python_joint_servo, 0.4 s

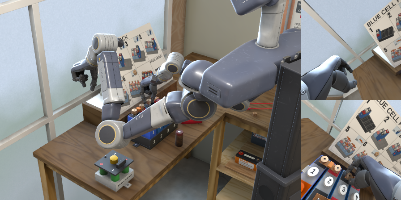R joints -5 42 -36 79 9 -79 25, 568 37 145, 0 0 -100, 96 29 0, 0, tips 4 36 124, 26 57 125, 6 44 74, -10 41 66, -21 40 59. L joints 45 63 -38 96 33 -105 24, 546 334 324, 0 0 -100, -97 -26 0, 14, tips 15 -26 125, 15 -67 125, 6 -44 74, -10 -40 66, -22 -39 59. Torso joints 631. Base. Camera -665 954 1085, 68 -51 -52, -60 -80 1
right.servo_j([-0.091, 0.741, -0.624, 1.371, 0.161, -1.382, 0.438])
right.gripper.move(0.000)
right.move_thumb(0.004, 0.036, 0.124)
right.move_index(0.026, 0.057, 0.125)
right.move_middle(0.006, 0.044, 0.074)
right.move_ring(-0.010, 0.041, 0.066)
right.move_little(-0.021, 0.040, 0.059)
left.servo_j([0.788, 1.101, -0.667, 1.669, 0.581, -1.835, 0.427])
left.gripper.move(0.014)
left.move_thumb(0.015, -0.026, 0.125)
left.move_index(0.015, -0.067, 0.125)
left.move_middle(0.006, -0.044, 0.074)
left.move_ring(-0.010, -0.040, 0.066)
left.move_little(-0.022, -0.039, 0.059)
torso.move(0.631)
base.move(0.000, 0.000, 0.000)

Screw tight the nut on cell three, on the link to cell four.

right.servo_j([-0.089, 0.740, -0.623, 1.372, 0.160, -1.384, 0.438])
right.move_thumb(0.017, 0.043, 0.121)
right.move_index(0.019, 0.049, 0.122)
right.move_middle(0.006, 0.044, 0.073)
right.move_ring(-0.010, 0.041, 0.065)
left.servo_j([0.787, 1.101, -0.668, 1.670, 0.581, -1.836, 0.428])
left.move_thumb(0.016, -0.026, 0.125)
left.move_little(-0.021, -0.039, 0.059)
